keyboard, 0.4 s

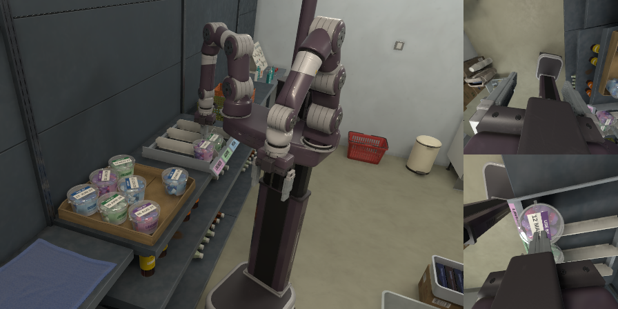R -73 747 1509, 0 100 0, -95 0 30, 3. L 161 563 823, 0 100 0, -79 0 61, 94. Base. Camera 905, 4 49 87, 100 -9 0

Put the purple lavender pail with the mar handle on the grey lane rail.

R> f18 x3
